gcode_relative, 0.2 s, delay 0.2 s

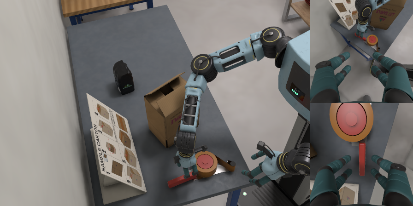R 524 -163 885, 0 0 -100, 16 99 0, 45, tips 19 -31 131, 19 30 131, -19 30 131, -19 -31 131. L 433 88 1178, 21 -53 -82, -93 -37 0, 50, tips 19 33 131, 19 -33 131, -19 -33 131, -19 33 131. Base. Camera 925 421 2192, -28 -57 -77, -85 52 -7

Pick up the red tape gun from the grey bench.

T1 G91 G1 X-2.3 Y2.0 Z-30.7 A0.0 B0.0 C0.0 S34.8
T1 M100 (thumb) 0.0 5.4 -0.1
T1 M100 (index) 0.0 -9.1 -0.9
T1 M100 (middle) 0.0 -9.3 -0.8
T1 M100 (ring) 0.0 9.1 -0.9
T2 G91 G1 X0.0 Y0.0 Z0.0 A0.0 B0.0 C0.0 S49.8
